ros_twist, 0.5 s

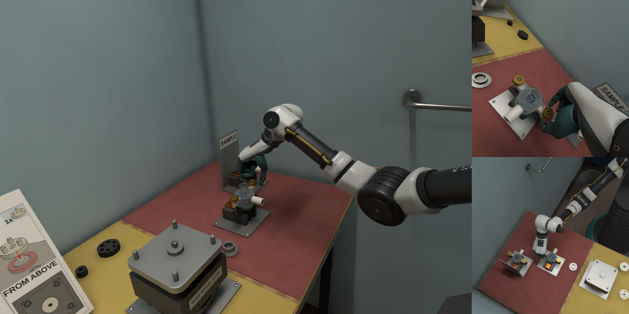R 634 -386 112, 0 0 -100, 96 28 0, 20, tips 14 22 125, 15 72 125, 7 43 74, -10 40 66, -22 39 59. Base. Camera 232 261 526, 53 -75 -40, -83 -55 -7

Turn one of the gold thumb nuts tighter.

twist: {linear: {x: 0.000, y: 0.000, z: 0.000}, angular: {x: 0.00, y: 0.00, z: 0.00}}
gripper: {position: 0.008}
thumb: {thumb_x: 0.000, thumb_y: 0.014, thumb_z: 0.000}
index: {index_x: 0.000, index_y: -0.020, index_z: 0.000}
middle: {middle_x: 0.000, middle_y: 0.000, middle_z: 0.000}
ring: {ring_x: 0.000, ring_y: 0.000, ring_z: 0.000}
little: {little_x: 0.000, little_y: 0.000, little_z: 0.000}
cmd_vel: {linear: {x: 0.000, y: 0.000}, angular: {z: 0.000}}
